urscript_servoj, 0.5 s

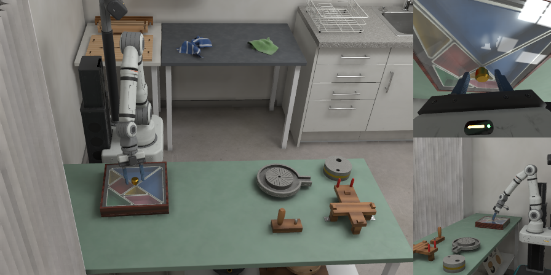R joints 96 3 138 32 18 -51, 54 -408 73, 12 -41 -91, 96 28 0, 58. Torso joints 344. Base. Camera 211 -1860 1419, 8 79 -61, 100 -7 3
servoj([1.6724, 0.0530, 2.4172, 0.5589, 0.3055, -0.8864])
rq_move(121)
set_torso([0.344])
set_base([0.000, 0.000, 0.0000])

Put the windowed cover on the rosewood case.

servoj([1.6740, -0.0069, 2.3931, 0.4477, 0.3802, -0.7695])
rq_move(116)
set_base([0.000, 0.000, 0.0001])
